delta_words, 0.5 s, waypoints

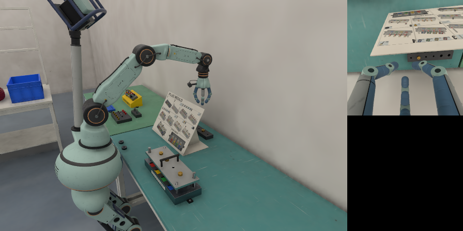R 163 482 1339, -1 100 -1, 8 1 100, 35, tips 0 -25 147, 22 13 147, -22 13 147. Base. Camera 765, -1 39 92, 100 2 0

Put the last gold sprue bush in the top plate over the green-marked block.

R right 32 down 133 away 105 tipaway 1 ccw 1 tipright 1 open 1t500500500i500500500m500500500
